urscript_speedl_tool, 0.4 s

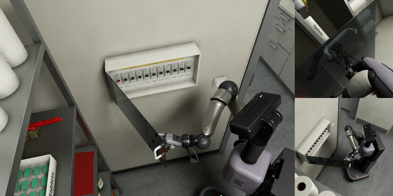R -30 905 495, -78 63 1, -62 -77 13, 33, tips 13 -11 103, 17 35 53, 5 34 54, -10 85 102. Camera 2166, -6 75 66, 100 8 0

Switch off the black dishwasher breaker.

speedl(in_tool([-0.216, 0.076, 0.003, -0.01, -0.09, 0.15]), a=5)
rq_move(151)
set_thumb([0.000, 0.000, 0.000])
set_index([0.000, 0.000, 0.000])
set_middle([0.000, 0.000, 0.000])
set_ring([0.000, 0.000, 0.000])
